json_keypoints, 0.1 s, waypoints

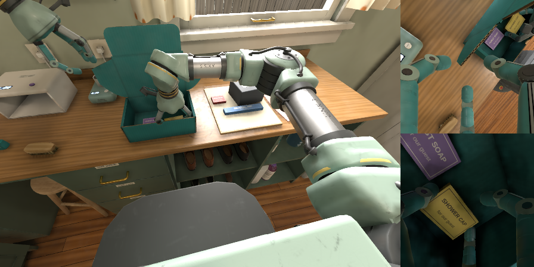R 550 -1 35, 30 0 -95, 52 -84 16, 66, tips 0 -50 147, 24 14 144, -37 27 146. L 626 237 235, 7 -42 -91, -36 -86 36, 50, tips 0 33 147, 28 -16 147, -28 -16 147. Base. Camera 103 -14 448, 63 -13 -77, -20 -98 0
{"right": {"points": [514.0, -1.1, 149.3, 528.1, 35.4, 27.9, 572.7, -36.9, 41.9], "thumb": [0.0, -49.6, 146.6], "index": [24.2, 14.0, 143.7], "middle": [-36.9, 26.5, 146.2]}, "left": {"points": [617.6, 286.4, 343.9, 613.9, 206.6, 247.8, 639.0, 266.5, 222.4], "thumb": [0.0, 33.3, 147.0], "index": [28.3, -16.3, 146.8], "middle": [-28.4, -16.3, 146.8]}, "base": [0.0, 0.0, 0.000]}

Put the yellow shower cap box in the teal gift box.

{"right": {"points": [514.2, -1.4, 141.1, 528.5, 34.9, 19.9, 572.6, -36.2, 33.5], "thumb": [0.0, -43.6, 146.6], "index": [33.3, 19.7, 146.2], "middle": [-35.2, 17.4, 146.0]}, "left": {"points": [617.8, 286.0, 343.8, 614.0, 206.2, 247.8, 639.2, 266.3, 222.3], "index": [28.4, -16.9, 147.0], "middle": [-28.4, -17.0, 147.0]}, "base": [-0.2, 0.1, 0.000]}
